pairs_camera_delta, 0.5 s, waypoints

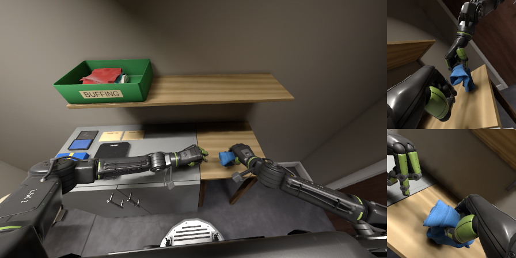R 184 134 626, -12 40 91, -24 -90 36, 5, tips 15 33 123, 16 61 124, 7 45 63, -10 43 56, -22 41 51. L 57 150 615, 63 34 70, -71 61 35, 0, tips 21 -44 81, 17 -48 125, 6 -43 74, -10 -40 66, -22 -39 60. Base. Camera 1441, 0 -67 -74

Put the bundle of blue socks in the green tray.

R: position x=+0 y=-16 z=-22 rotation rx=-2.0 ry=-1.4 rz=-3.2 grip=-5 thumb thumb_x=+1 thumb_y=+8 thumb_z=-2 index index_x=+1 index_y=-7 index_z=-2 middle middle_x=+0 middle_y=+0 middle_z=+0 ring ring_x=+0 ring_y=-1 ring_z=+0 little little_x=+0 little_y=+0 little_z=+0 | L: position x=+0 y=+0 z=+0 thumb thumb_x=+0 thumb_y=+0 thumb_z=+0 index index_x=+0 index_y=+1 index_z=+0 middle middle_x=+0 middle_y=+0 middle_z=+0 ring ring_x=+0 ring_y=+0 ring_z=+0 little little_x=+0 little_y=+0 little_z=+0
